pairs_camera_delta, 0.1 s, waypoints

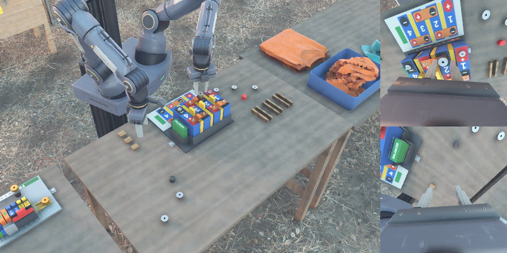R -177 4 1378, 1 69 72, -17 71 -68, 57. L 46 -158 1604, 0 69 72, 94 -24 24, 32. Base. Camera 1213, 0 -69 -72

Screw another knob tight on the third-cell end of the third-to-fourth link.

R: position x=+0 y=+0 z=+0 rotation rx=+0.1 ry=-0.5 rz=-0.2 | L: position x=-1 y=-13 z=+1 rotation rx=+0.0 ry=-0.1 rz=-0.2 grip=+3 | base forward=+0 left=+0 turn_left=+0.0
